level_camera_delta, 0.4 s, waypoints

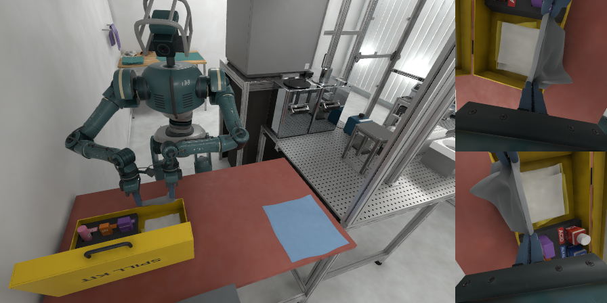R -341 709 575, 11 98 -19, 30 -21 -93, 3. L -214 706 617, -2 97 -23, -29 22 93, 2. Base. Camera 843, 2 60 80, 100 -4 0

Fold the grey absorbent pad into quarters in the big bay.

R513516457505500501503 L514516457505500502502
